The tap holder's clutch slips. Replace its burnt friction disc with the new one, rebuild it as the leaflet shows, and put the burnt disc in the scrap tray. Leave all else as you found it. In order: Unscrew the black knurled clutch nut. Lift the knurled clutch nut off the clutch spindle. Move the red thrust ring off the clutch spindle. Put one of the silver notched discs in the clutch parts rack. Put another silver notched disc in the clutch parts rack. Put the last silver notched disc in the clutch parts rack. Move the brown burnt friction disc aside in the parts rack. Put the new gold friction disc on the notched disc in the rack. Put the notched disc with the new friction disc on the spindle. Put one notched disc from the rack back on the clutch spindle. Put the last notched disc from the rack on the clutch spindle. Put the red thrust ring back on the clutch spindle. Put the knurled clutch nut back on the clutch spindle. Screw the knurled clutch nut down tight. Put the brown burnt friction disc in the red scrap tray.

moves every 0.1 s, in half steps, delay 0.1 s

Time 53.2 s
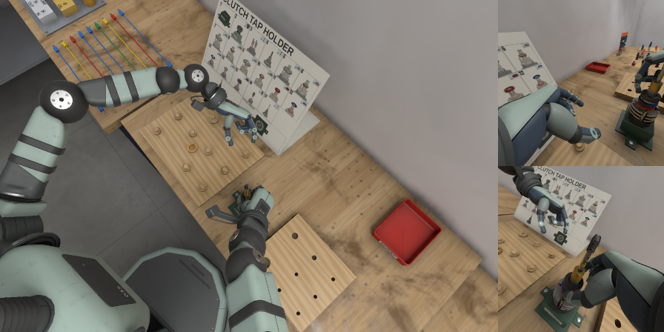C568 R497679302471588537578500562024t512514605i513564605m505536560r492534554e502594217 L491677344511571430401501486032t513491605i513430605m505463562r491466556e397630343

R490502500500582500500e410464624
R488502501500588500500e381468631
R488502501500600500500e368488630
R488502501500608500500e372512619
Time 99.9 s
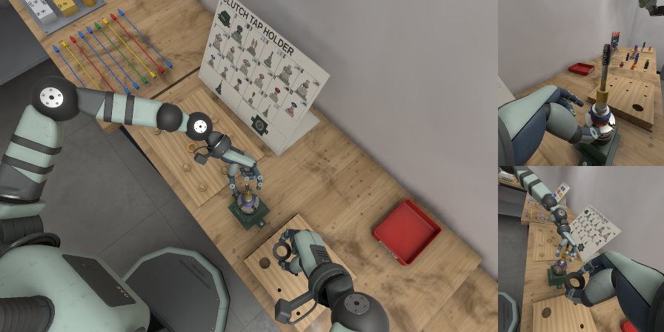C568 R514645267455589503509501600017t512519604i513559605m505538553r492537547e511616177 L495682312511571430401501486032t513491605i513430605m505463562r491466556e397624340

hold
L497498497
L498504484
L499510469
R496498501502502500500 L500512467498500500500
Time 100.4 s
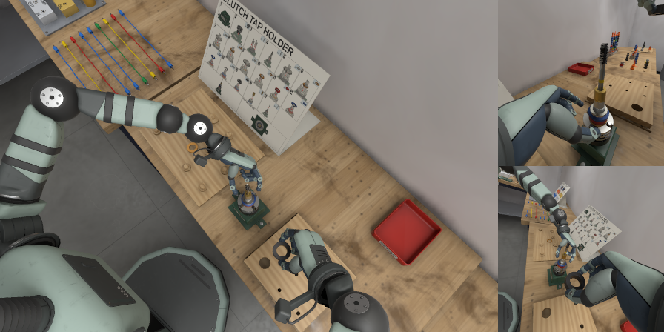C568 R514645267455589503509501600017t512519604i513559605m505538553r492537547e511616177 L495682310511571430401501486032t513491605i513430605m505463562r491466556e398624340

L500510473
R496498499500500500500 L498506484
hold
hold
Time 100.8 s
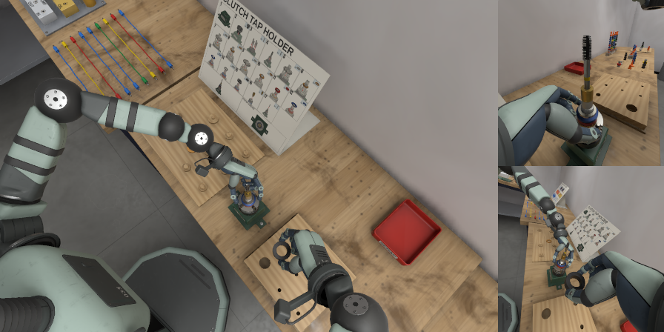C568 R513645267455589504509500600017t512519604i513559605m505538553r492537547e511616177 L495684305511570429401501486032t513491605i513430605m505463562r491466556e399624340

hold
Lt500496500i500504500
Rt504521494 Lt500492500i500507500
Lt500489500i500510500
Lt500493500i500508500
Lt500495499i500505499r500500499
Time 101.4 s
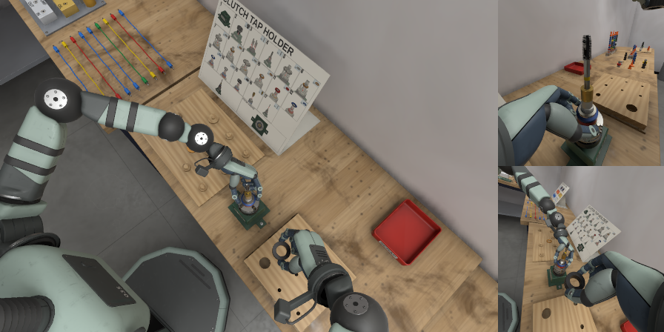C568 R513646267455589504509500600017t513519605i513559605m505538553r492537547e511616177 L495684305511570429401501486022t513485605i513436605m505463562r491466556e399624340

Lt501491498i501510498m500500498r500500497
Lt501484496i502516496m500500497
Lt501484496i502516496
Lt501482495i502518495m500500497r500500498
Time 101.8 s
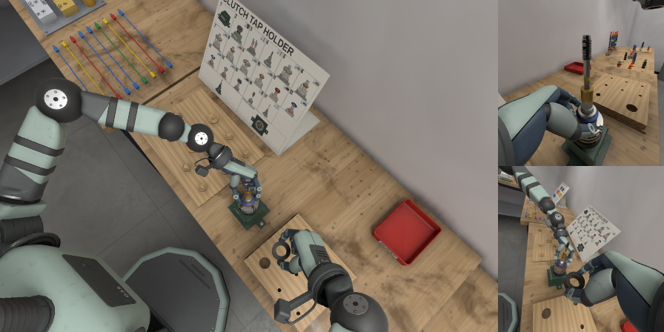C568 R513646267455589504509500600017t513519605i513559605m505538553r492537547e511616177 L495684305511570429401501486017t513482604i513440605m505463560r491466554e399624340

Lt502482495r500500498
Lm500500497r500500498
Lr500500498
hold
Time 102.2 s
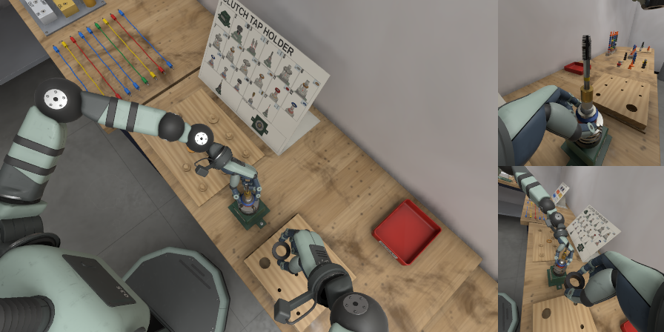C568 R513646267455589504509500600017t513519605i513559605m505538553r492537547e511616177 L495684305511570429401501486017t513481604i513440605m505463557r491466551e399624340

L498488500m500500498r500499498
L498472500
L498462500
L496462501m500499498r500499498
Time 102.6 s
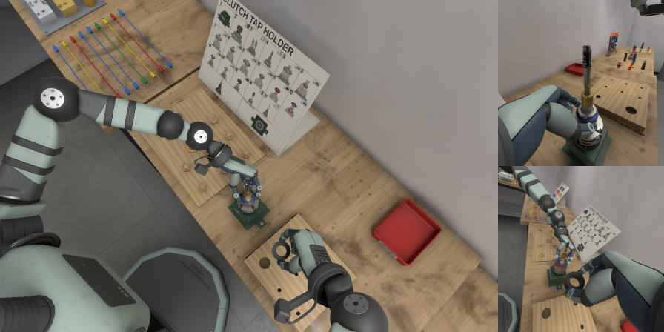C568 R513646267455589504509500600017t513519605i513559605m505538553r492537547e511616177 L495681305511570430401501486017t513481604i512440605m505463555r491465549e399623339

L496468501
L498472500
L498474499
L496470499
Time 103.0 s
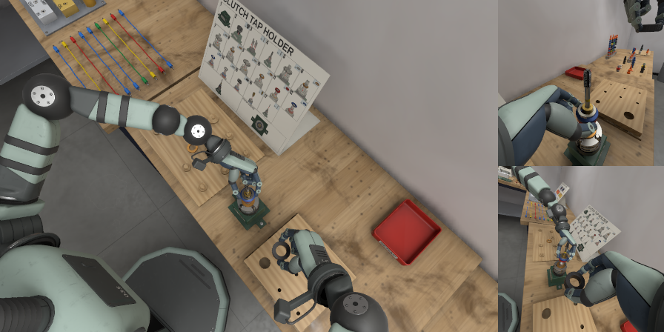C568 R513645267455589504509500600017t513519605i513559605m505538553r492537547e511616177 L495675305511570429401501486017t513481604i512440605m505462553r491464547e397619338

L496458501
L496440501
L498418500
R498498499 L498400500e487468487
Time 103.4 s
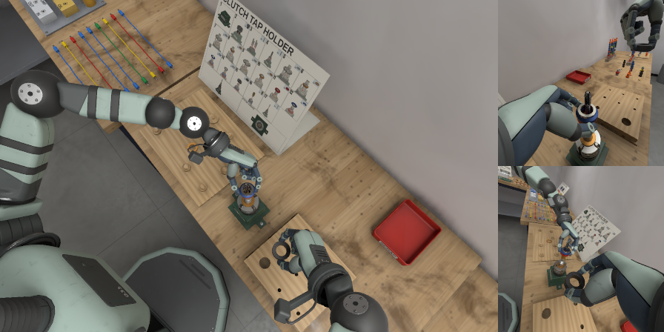C568 R513646267455589504509500600017t513519605i513559605m505538553r492537547e511616177 L495664305511570429401501486017t513481604i512440605m505462553r491464547e396615337

L489402515
L471422542
L456460566
Rt501521494 L447502580
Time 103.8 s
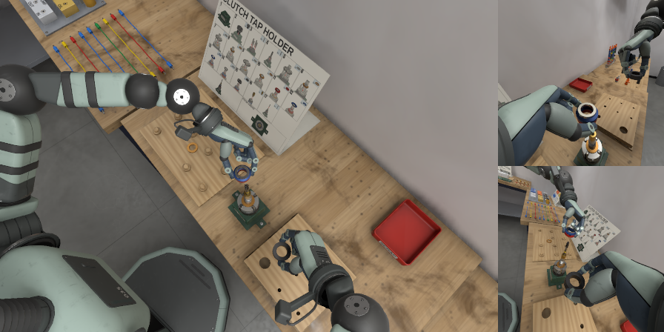C568 R514646267455589504509500600017t513519605i513559605m505538553r492537547e511616177 L492646311511570430401501486017t513481604i512440605m505462553r491464547e390609335

L449542580t501483495r500499499
L458570567
L464586556
L466592549
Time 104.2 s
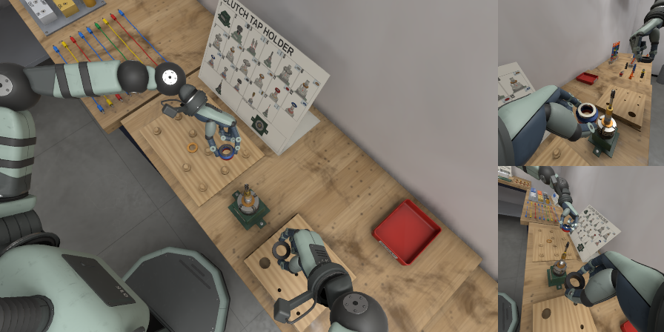C568 R513646267455589504509501600017t512519604i513559605m505538553r492537547e511616177 L482657327511570429401501486017t513481604i512440605m505462553r491463546e383613340

L469592542
L476590530
L486576518
L493558506
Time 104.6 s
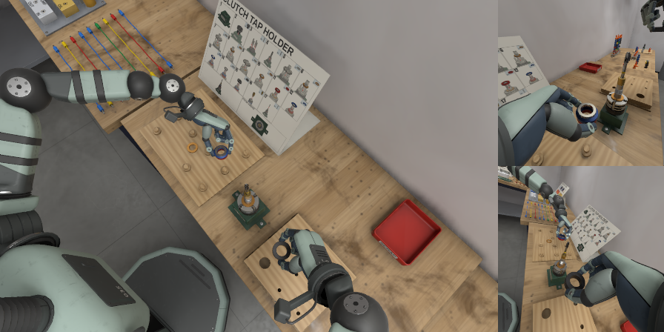C568 R513646267455589504509500600017t512519604i513559605m505538553r492537547e511616177 L477676335511570429401501486017t513481604i512440605m505462553r491463546e381622344

L496534501
hold
L498500499
L498498499
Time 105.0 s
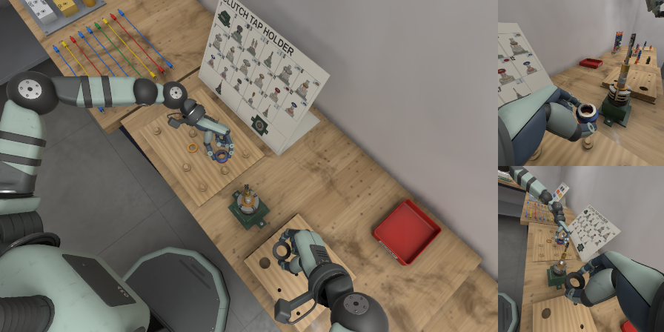C568 R513646267455589504509500600017t512519604i513559605m505538553r492537547e511616177 L477683335511570430401501486017t513481604i512440605m505462553r491463546e382626346

hold
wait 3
L496514499498500499500
L496532499
L494554499498500499500
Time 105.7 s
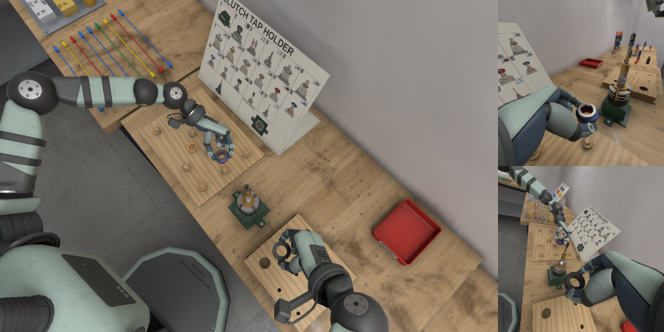C568 R513645267455589504509500600017t512519604i513559605m505538553r492537547e511616177 L477684335511570429401501486017t513481604i512440605m505462553r491463546e382627346

L494566499497500497500
L494566499
L496556499
L498540499
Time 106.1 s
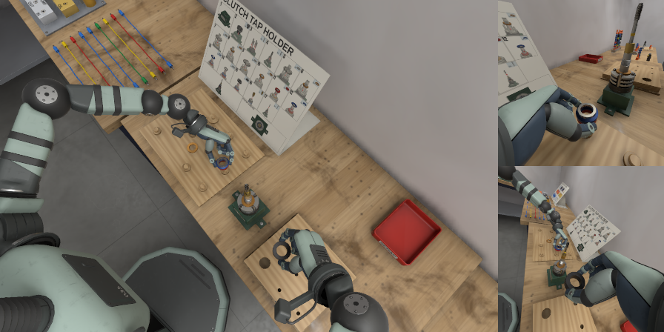C568 R514646267455589504509501600017t512519604i513559605m505538553r492537547e511616177 L476697335512568428401502486017t513481604i512440605m505462553r491463546e384634348

L498528499
L498520499
L498518499t500483496i503518495
hold
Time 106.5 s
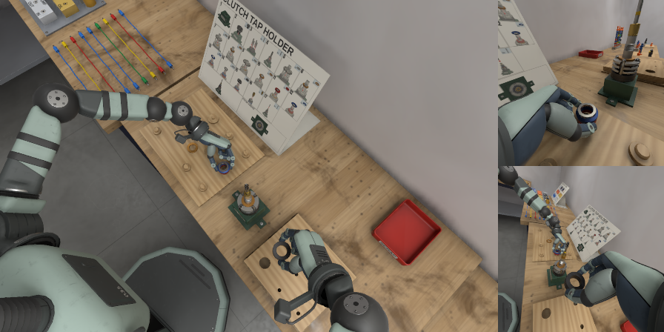C568 R513646267455589504509500600017t512519604i513559605m505538553r492537547e511616177 L476704335512568428401502486017t513481604i512440605m505462553r491463546e386639348

hold
Rt503521494i502481494 L498500499
hold
Lt501487497i501514497
